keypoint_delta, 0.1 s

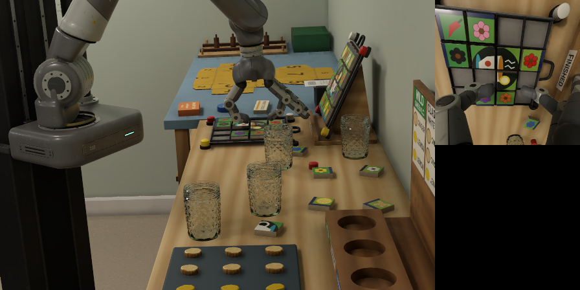R 82 517 1878, 6 100 0, 100 -6 -4, 48, tips 0 -37 158, 30 124 157, 0 35 160, -30 124 158. Base. Camera 563, -2 30 96, 100 6 0

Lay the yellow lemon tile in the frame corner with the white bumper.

R505461476503499497494501503t500500500i500500500m500500500r500501500 B500500500
